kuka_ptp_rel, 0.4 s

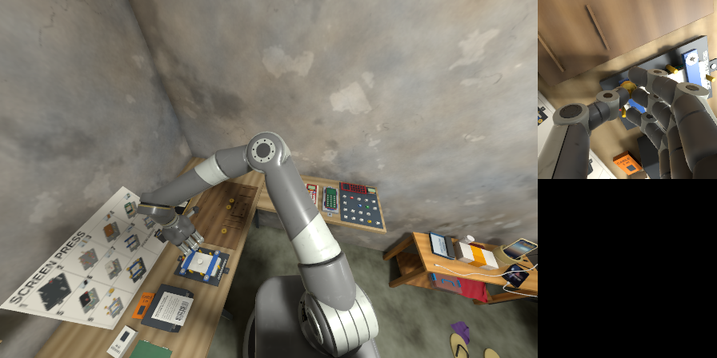R joints -17 60 63 98 -80 80 -152, 344 467 84, -3 -9 -99, -67 -74 9, 2, tips 0 -10 175, 30 9 177, 0 16 179, -30 9 177. Torso joints 763. Base. Camera 19 154 830, 67 -3 -74, -5 -100 0

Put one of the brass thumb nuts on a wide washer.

PTP_REL {A1 0.37, A2 -0.04, A3 -0.22, A4 -0.34, A5 1.50, A6 -0.65, A7 8.44}
GRIP(0.0)
SET_thumb({thumb_x 0.0, thumb_y 1.1, thumb_z -0.2})
SET_index({index_x 0.0, index_y -1.1, index_z 0.0})
SET_middle({middle_x 0.0, middle_y -1.1, middle_z 0.0})
SET_ring({ring_x 0.0, ring_y -1.6, ring_z 0.0})
